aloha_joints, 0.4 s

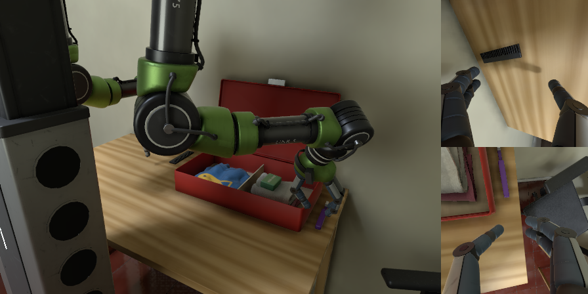R joints 39 -15 105 32 -105 44, 351 -354 117, 25 -11 -96, 10 -99 14, 36, tips 0 -27 146, 12 26 147, -12 26 147. L joints 7 -7 94 -12 -101 -17, 439 289 83, 41 5 -91, -90 22 -39, 116, tips 0 68 146, 12 -66 147, -12 -66 147. Torso joints 766. Base. Camera -294 -544 527, 74 56 -39, 61 -79 2
[0.126, -0.119, 1.635, -0.216, -1.759, -0.301, 0.92, 0.000, 0.068, 0.146, 0.012, -0.066, 0.147, -0.012, -0.066, 0.147, 0.680, -0.259, 1.841, 0.555, -1.825, 0.760, 0.28, 0.000, -0.027, 0.146, 0.012, 0.026, 0.147, -0.012, 0.026, 0.147, 0.766, 0.000, 0.000, 0.000]

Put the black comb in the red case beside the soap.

[0.107, -0.144, 1.657, -0.280, -1.722, -0.375, 0.99, 0.000, 0.071, 0.146, 0.012, -0.070, 0.147, -0.012, -0.071, 0.147, 0.680, -0.259, 1.840, 0.555, -1.825, 0.761, 0.28, 0.000, -0.027, 0.146, 0.012, 0.027, 0.147, -0.012, 0.026, 0.147, 0.766, 0.000, 0.000, 0.000]
